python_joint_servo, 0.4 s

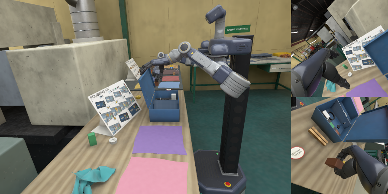R joints 65 75 -72 76 93 -86 -89, 521 -359 168, 29 -21 -93, -1 97 -22, 26, tips 15 25 124, 24 66 125, 7 67 125, -10 42 56, -22 42 51. L joints 90 86 -57 122 71 -67 33, 460 329 372, 42 1 -91, -91 -1 -42, 96, tips 15 12 123, 21 -106 124, 4 -106 125, -13 -107 122, -28 -104 102. Torso joints 600. Base. Camera 311 1266 603, 19 -92 -35, -98 -18 -8
right.servo_j([1.126, 1.308, -1.253, 1.330, 1.628, -1.500, -1.555])
right.gripper.move(0.026)
right.move_thumb(0.015, 0.025, 0.124)
right.move_index(0.024, 0.066, 0.125)
right.move_middle(0.007, 0.067, 0.125)
right.move_ring(-0.010, 0.042, 0.056)
right.move_little(-0.022, 0.042, 0.051)
left.servo_j([1.574, 1.497, -0.993, 2.135, 1.243, -1.171, 0.579])
left.gripper.move(0.096)
left.move_thumb(0.015, 0.012, 0.123)
left.move_index(0.021, -0.106, 0.124)
left.move_middle(0.004, -0.106, 0.125)
left.move_ring(-0.013, -0.107, 0.122)
left.move_little(-0.028, -0.104, 0.102)
torso.move(0.600)
base.move(0.000, 0.000, 0.000)

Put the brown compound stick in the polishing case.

right.servo_j([1.256, 1.295, -1.249, 1.637, 1.629, -1.518, -1.323])
right.gripper.move(0.011)
right.move_thumb(0.016, 0.043, 0.119)
right.move_index(0.023, 0.056, 0.123)
right.move_middle(0.006, 0.060, 0.123)
right.move_ring(-0.011, 0.042, 0.057)
right.move_little(-0.021, 0.041, 0.052)
left.servo_j([1.573, 1.498, -0.993, 2.133, 1.243, -1.171, 0.579])
